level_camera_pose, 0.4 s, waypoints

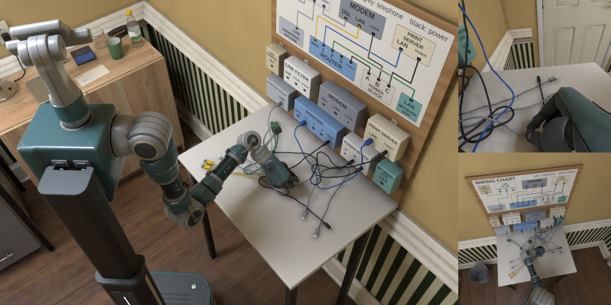R 146 1197 875, 62 77 17, 27 0 -96, 0, tips 15 40 124, 17 50 125, 7 44 72, -10 40 65, -21 40 58. Base. Camera 1248, -6 76 65, 100 8 0
R536799469562577517527500404000t500500500i500500500m500500500r500500500l500500500 B500500500

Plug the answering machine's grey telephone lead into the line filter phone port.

R543806470562577517526500404013t500487500i498517500m499500501r500500501l500500501
